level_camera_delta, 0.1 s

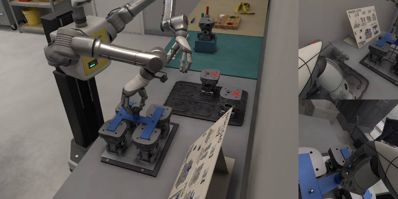R -100 693 877, 0 100 0, -95 0 -31, 27, tips 15 31 133, 26 74 135, 7 74 135, -11 69 131. L 85 682 1201, -46 82 -34, -59 1 81, 104, tips 9 10 133, 24 -110 136, 6 -112 136, -11 -112 132. Base. Camera 885, -4 59 80, 100 6 0

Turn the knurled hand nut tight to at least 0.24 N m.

R498500499500526500485t503531488i497480494m500490497r500500500 L500500500t499501499i500498500m500500500r500500500
